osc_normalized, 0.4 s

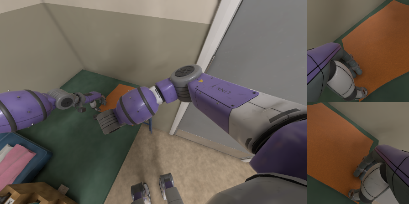R 417 34 18, 1 0 -100, 79 -61 1, 29, tips 15 25 124, 21 69 126, 4 69 125, -12 69 122. L 546 199 18, 0 0 -100, -79 61 0, 29, tips 15 -25 125, 21 -69 126, 4 -69 125, -12 -69 122. Base. Head -15 55. Camera 141 -19 540, 56 -15 -82, -26 -97 0

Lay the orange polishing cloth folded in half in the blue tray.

[0.003, -0.002, -0.033, 0.000, 0.000, 0.000, 0.40, 0.000, 0.000, 0.000, 0.000, 0.000, 0.000, 0.000, 0.000, 0.000, 0.000, 0.000, 0.000, -0.001, 0.001, -0.034, 0.000, 0.000, 0.000, 0.38, 0.000, 0.000, 0.000, 0.000, 0.000, 0.000, 0.000, 0.000, 0.000, 0.000, 0.000, 0.000, 0.000, 0.000, 0.000, 0.000, 0.000]
